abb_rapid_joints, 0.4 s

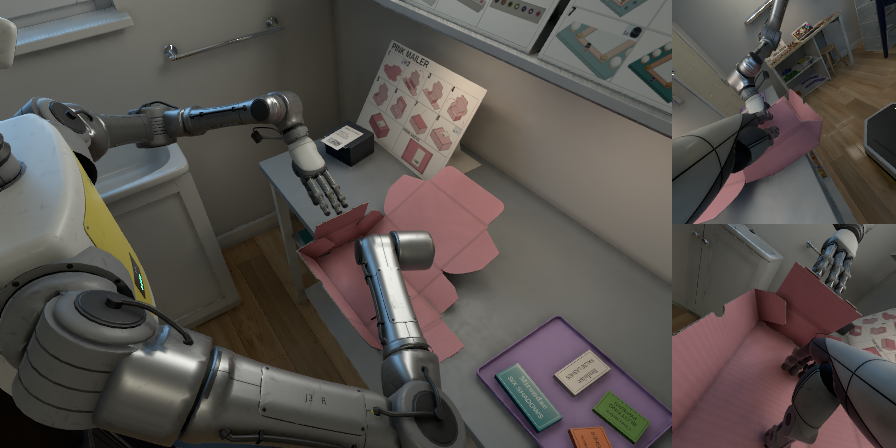R joints 45 37 -63 102 68 -53 -19, 571 -32 817, 1 0 -100, 13 99 0, 86, tips 10 1 134, 25 103 135, 7 103 134, -11 105 131. L joints 29 53 -30 115 90 -72 -42, 536 207 915, 1 -9 -100, -2 100 -9, 40, tips 30 -105 101, 29 -155 104, 4 -167 108, -19 -156 106. Torso joints 772. Base. Camera 212 -545 1637, 32 63 -71, 86 -51 -7
T_ROB_R: MoveAbsJ [45.4,37.5,-62.7,102.4,68.0,-52.7,-19.4], vmax, fine, tool0;
T_ROB_R: g_MoveTo 86.1;
T_ROB_R: Set_thumb [10.5,0.7,133.6];
T_ROB_R: Set_index [25.1,103.5,135.4];
T_ROB_R: Set_middle [6.9,102.6,134.0];
T_ROB_R: Set_ring [-11.3,105.4,131.3];
T_ROB_L: MoveAbsJ [29.0,53.0,-29.7,114.9,90.0,-72.2,-41.8], vmax, fine, tool0;
T_ROB_L: g_MoveTo 40.1;
T_ROB_L: Set_thumb [30.4,-104.7,101.1];
T_ROB_L: Set_index [29.1,-154.9,104.4];
T_ROB_L: Set_middle [4.3,-167.1,107.6];
T_ROB_L: Set_ring [-19.0,-155.9,105.6];
Set_torso [771.8];
Set_base [0.0,0.0,0.0];

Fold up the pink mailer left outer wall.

T_ROB_R: MoveAbsJ [45.1,37.1,-63.1,101.3,68.1,-52.7,-19.8], vmax, fine, tool0;
T_ROB_R: g_MoveTo 88.6;
T_ROB_R: Set_thumb [9.5,-1.5,133.8];
T_ROB_R: Set_index [25.0,103.3,135.3];
T_ROB_R: Set_middle [6.9,104.4,135.0];
T_ROB_R: Set_ring [-11.3,105.3,131.3];
T_ROB_L: MoveAbsJ [33.4,54.6,-27.6,116.7,93.8,-75.1,-37.3], vmax, fine, tool0;
T_ROB_L: g_MoveTo 39.6;
T_ROB_L: Set_thumb [30.1,-104.5,101.5];
T_ROB_L: Set_index [29.1,-155.0,104.3];
T_ROB_L: Set_middle [4.3,-165.8,110.0];
T_ROB_L: Set_ring [-19.8,-156.7,105.4];
Set_torso [770.9];
Set_base [0.0,0.1,0.0];
